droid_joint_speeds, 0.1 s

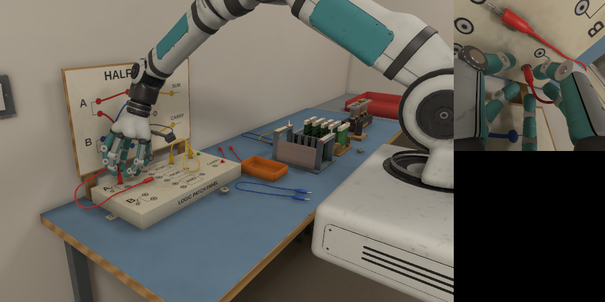R joints -1 50 76 27 50 -88, 733 104 82, 10 35 -93, 29 88 37, 48, tips 0 -40 146, 20 -6 146, 16 22 148, -16 23 149, -20 -7 146. Torso joints 714. Base. Camera 24 591 440, 56 -75 -35, -80 -61 1

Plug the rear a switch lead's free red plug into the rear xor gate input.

[0.00, 0.00, 0.00, 0.00, 0.00, 0.00, 0.66, 0.000, 0.000, 0.000, 0.000, 0.000, 0.000, 0.000, 0.000, 0.000, 0.000, 0.000, 0.000, 0.000, 0.000, 0.000, 0.000, 0.000, 0.000, 0.00]
